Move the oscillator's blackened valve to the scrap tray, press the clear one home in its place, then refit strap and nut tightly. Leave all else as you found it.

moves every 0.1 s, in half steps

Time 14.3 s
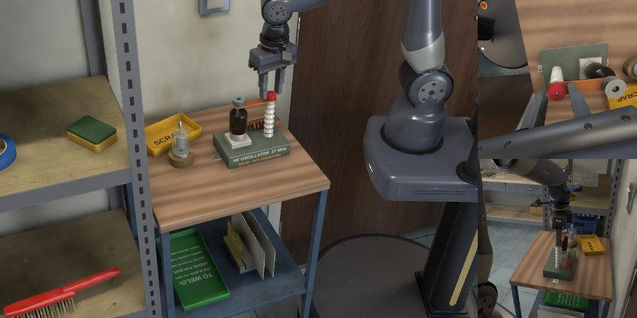C538 R526698570500600500411500454035e600597571

R502500501500612498500
R502500501500610498500
R500500500500612500500
R502500500500610500500
R502500501500610500500
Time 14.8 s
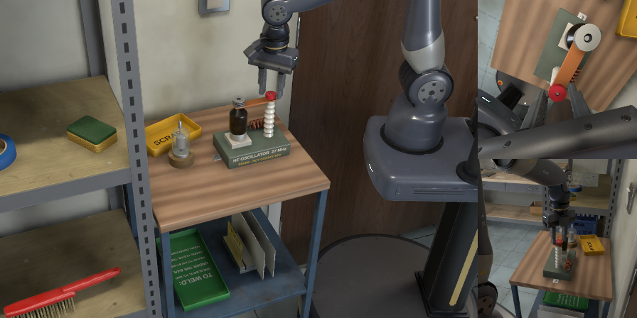C538 R526698570500600500415500553035e600597571

R500500502500612500500
R500500502500608500500
R500500500500608498500
R502500500500610498500
R502502501500610500500
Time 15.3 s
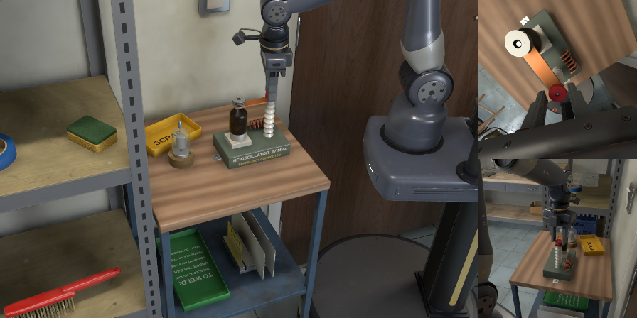C538 R526698570500600500501500600035e599597571

R502502501500610500500
R500500502500612500500
R500500500500610500500
R500500500500610500500
R500500500500612500500
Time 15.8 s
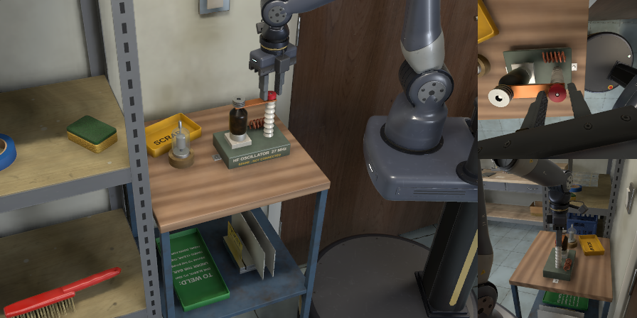C538 R526699570500600500586500550035e599597571

R500500502500612500500
R502500501500610500500
R502500501500610500500
R500500500500610500500
R500500500500610500500
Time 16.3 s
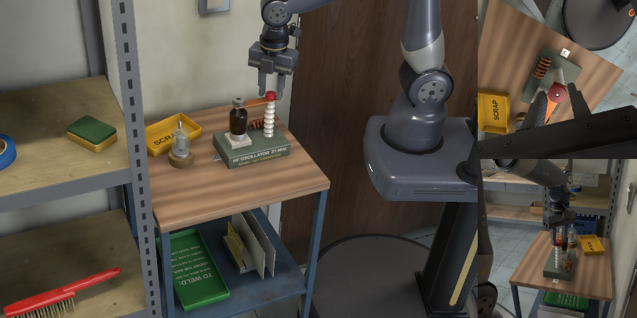C538 R526699570500600500587500451035e599597571

R500500502500610500500
R502500501500610500500
R502500501500602500465
R500500500500566500500
R500500500500518500500
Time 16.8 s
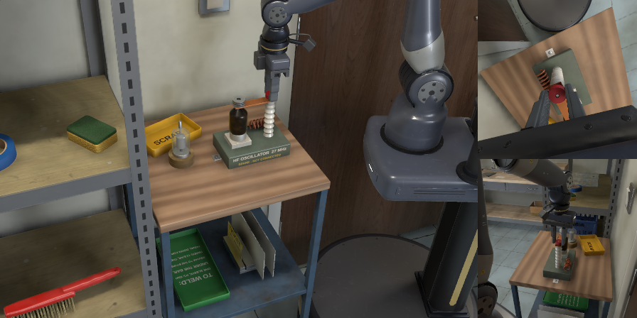C538 R526699570500600500525500403026e599597571

R500500502500460500500
R500498502500412500500
R500498502500392502500
R500498500500390502500
R500498500500392502500
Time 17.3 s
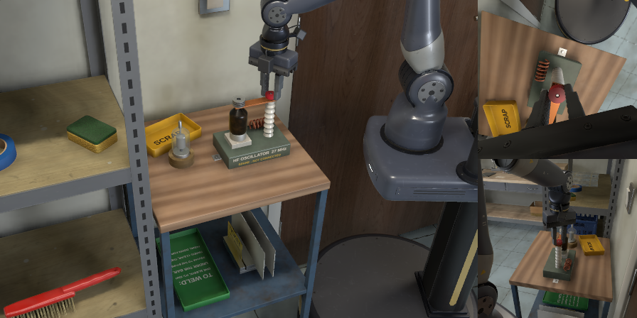C538 R526699570500600500589500454025e599597571

R500498500499388502500
R500498500498388500500
R500498500498390500500
R500498500499390502500
R502498500498388500500
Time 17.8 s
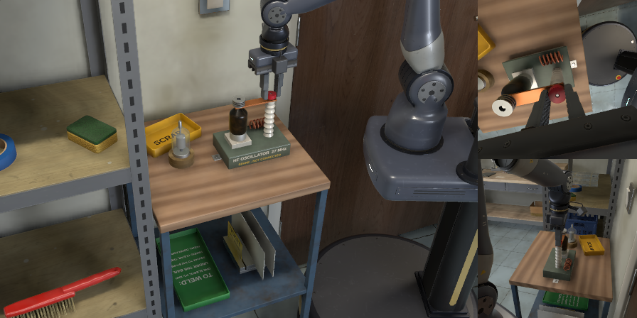C538 R526699570500600501585499553025e599597571

R502498500498386500500
R502496500498390500500
R502496501498390500500
R502496501498388500500
R502496501498388500500
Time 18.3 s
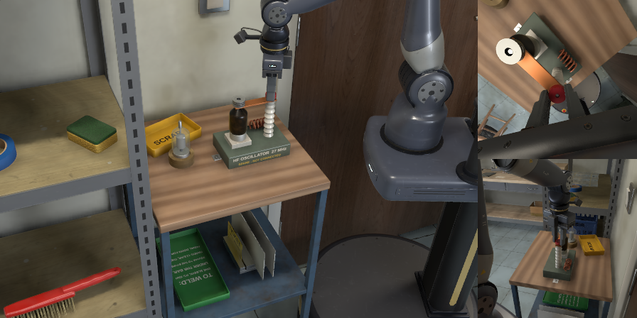C538 R526699570500600501497499600025e599597571

R502496501498390500500
R502496501498390500500
R502496501498390500500
R502496501498390500500
R502494501498388500500
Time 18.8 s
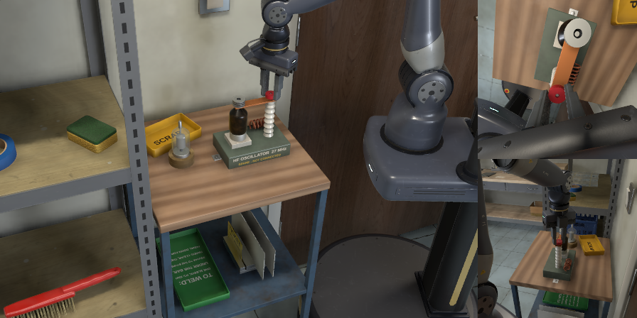C538 R526699570500600500412499548025e600597571

R502494501500390500500
R502494501500390500500
R500494502500390500500
R500494502500390500500
R500494502500386500500
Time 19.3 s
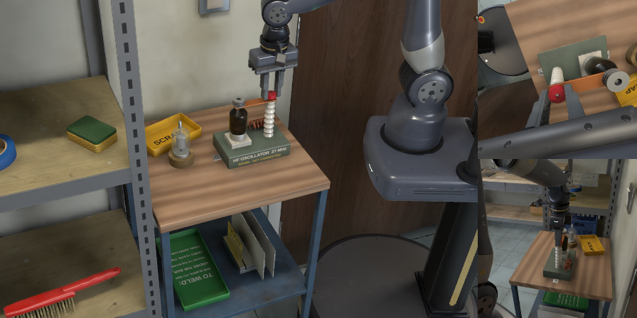C538 R526699570500600500414500449025e600597571

R500494502500388500500
R500494502500390500500
R500494502500398500500
R500494502500436500500
hold
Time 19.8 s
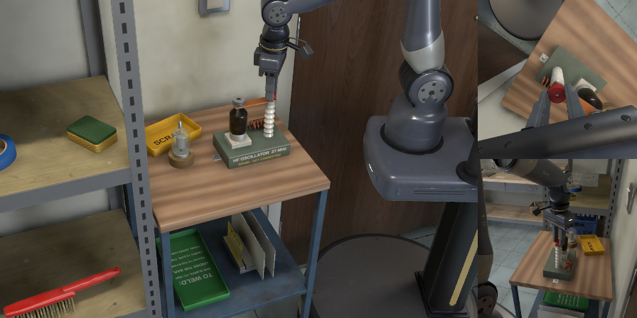C538 R526699570500600500477500403025e599597571

hold
hold
R500494502500502500510
R500494502500510500500
R502496501500548500500
R502500500500588500500
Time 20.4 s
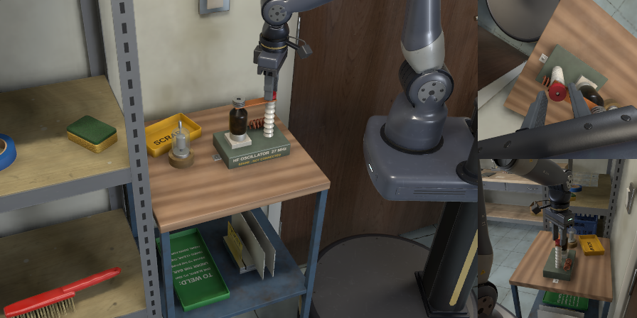C538 R526698570500600500463500407035e600597571

R502500500500608500500
R502500501500612500500
R500500502500610500500
R500500502500610498500
R500500500500608498500
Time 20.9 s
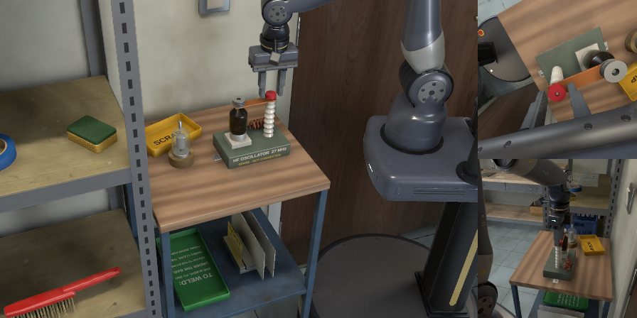C538 R526698570500600500401500483035e600597571

R502500500500610500500
R502500500500612500500
R502500501500610500500
R500500502500608500500
R500500502500610500500
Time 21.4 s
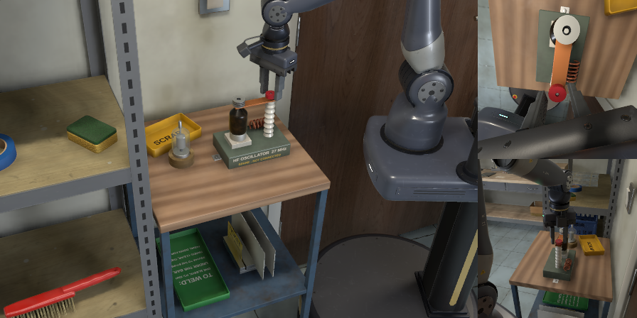C538 R526698570500600500435500576035e600597571

R500500502500610500500
R500500500500612500500
R502500500500612500500
R502500500498612500500
R500500502498610500500
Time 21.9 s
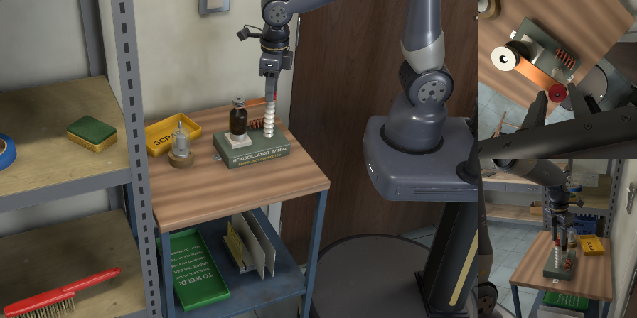C538 R526699570500600500533500595035e600597571

R500498502500608498500
R500498502500608498500
R502500500500610500500
R502500500500610500500
R500500502500610500500
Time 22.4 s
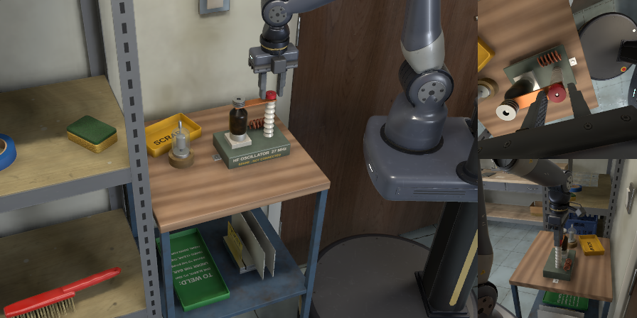C538 R526699570500600500598500521035e600597571

R500500502500610500500
R500500502500612500500
R502500500500610500500
R500500500500608500500
R500500500500610500500
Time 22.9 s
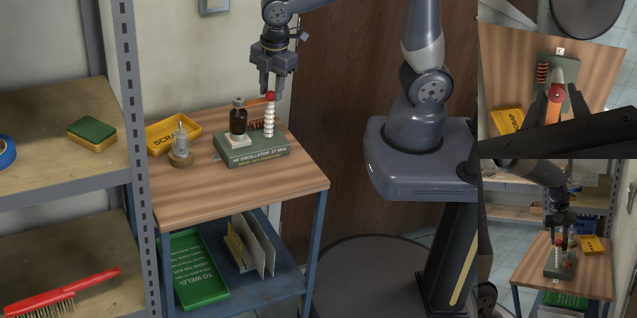C538 R526699570500600500569500427035e599597571

R500500502500604500465
R502500501500566500500
R502498501500520500500
R500498502500460500500
R500498502500412500500
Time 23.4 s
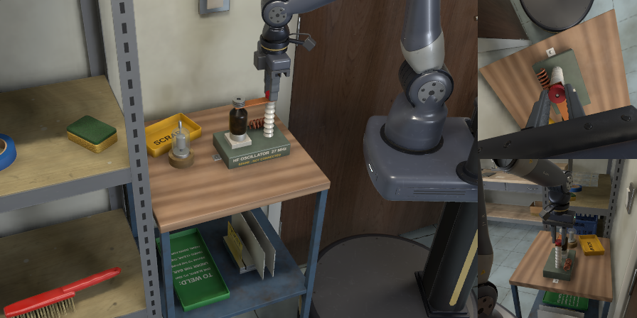C538 R526699570500600500537500407025e599597571

R500498502500392500500
R500498502500388500500
R500498502500390500500
R500498502500392500500
R500496502500392500500
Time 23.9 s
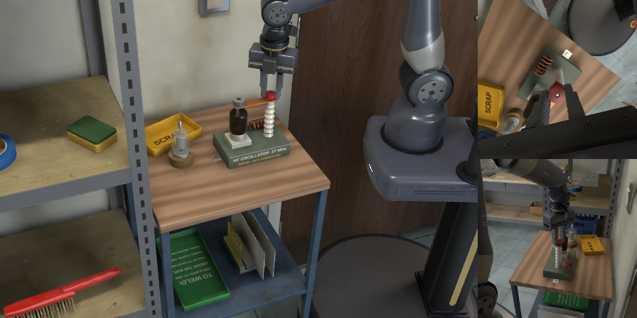C538 R526699570500600500599500483025e599597571

R500496502500388500500
R500496502500386500500
R500496502498388500500
R502496501498390500500
R502496501499390502500
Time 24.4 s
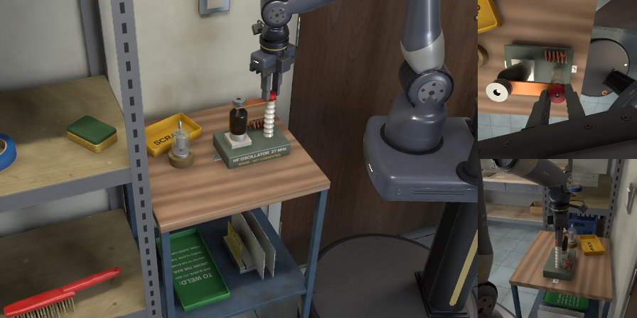C538 R526699570500600500565500576025e599597571

R502496501498388500500
R502496501498390500500
R502494501498390500500
R502494501498388500500
R502494501498388500500
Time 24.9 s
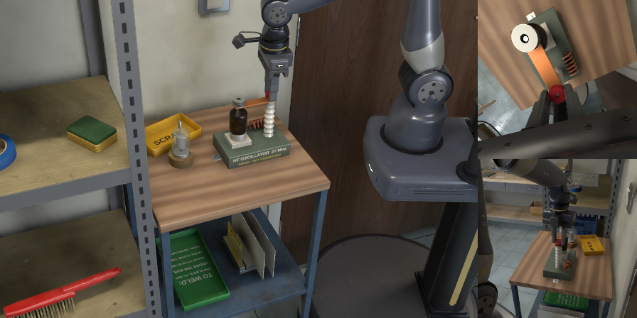C538 R526699570500600500467500595025e599597571

R500494502498388500500
R500494502498390500500
R500494502500388500500
R500494502500388500500
R500494502500390500500
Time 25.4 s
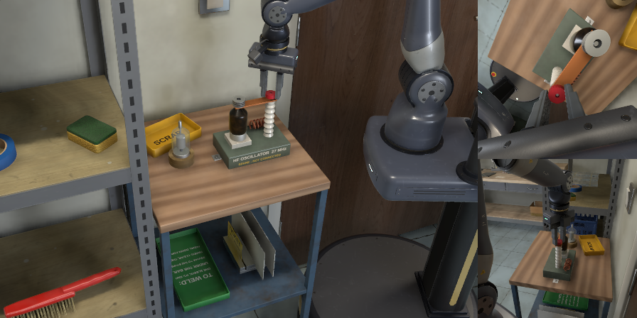C538 R526699570500600500402500519025e599597571

R500494502500390500500
R500492502500388500500
R500492502500390500500
R500492502500390500500
R500492502500390502500
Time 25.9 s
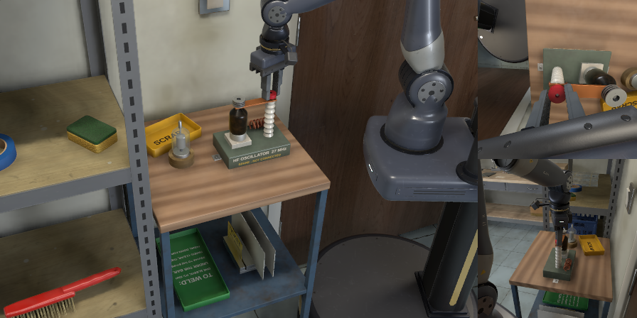C538 R526699570500600500433500426025e599597571

R500492502499394502500
R500492502500436500500
R500492502500478500500
hold
hold
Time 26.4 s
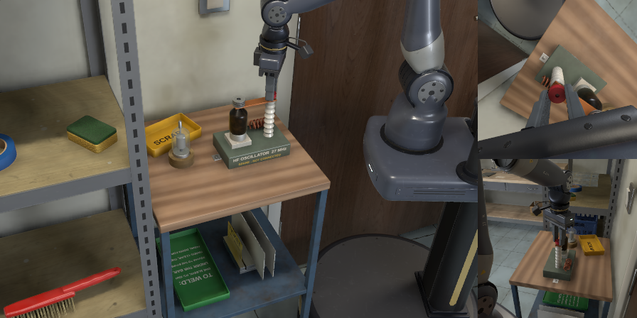C538 R526699570500600500477500403025e599597571

R500492502498502500510
R500492502498510500500
R502496501500548500500
R502502500500588500500
R502502500500608500500
